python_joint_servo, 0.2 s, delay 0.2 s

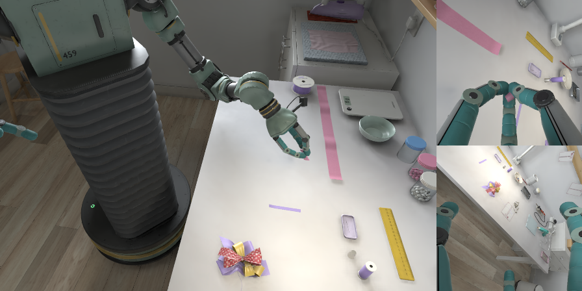R joints 29 62 5 142 -122 89 -124, 423 -241 1115, 65 56 -52, 76 -55 35, 142, tips 0 -82 147, 71 41 147, -71 41 147. L joints 18 25 -1 108 156 95 -7, 585 405 855, 71 28 -65, 63 16 76, 0, tips 0 6 148, 8 -4 147, -7 -4 148. Torso joints 360. Camera 903 -124 1469, -57 40 -72, 58 82 -1
right.servo_j([0.499, 1.085, 0.087, 2.470, -2.134, 1.560, -2.159])
right.gripper.move(0.142)
right.move_thumb(0.000, -0.082, 0.147)
right.move_index(0.071, 0.041, 0.147)
right.move_middle(-0.071, 0.041, 0.147)
left.servo_j([0.309, 0.429, -0.013, 1.890, 2.731, 1.655, -0.123])
left.gripper.move(0.000)
left.move_thumb(0.000, 0.006, 0.148)
left.move_index(0.008, -0.004, 0.147)
left.move_middle(-0.007, -0.004, 0.148)
torso.move(0.360)

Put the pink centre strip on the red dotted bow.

right.servo_j([0.498, 1.085, 0.089, 2.471, -2.133, 1.559, -2.159])
left.servo_j([0.438, 0.389, -0.202, 1.853, 2.841, 1.652, -0.308])
left.move_thumb(0.000, -0.007, 0.141)
left.move_index(-0.006, 0.003, 0.139)
left.move_middle(0.008, 0.004, 0.139)
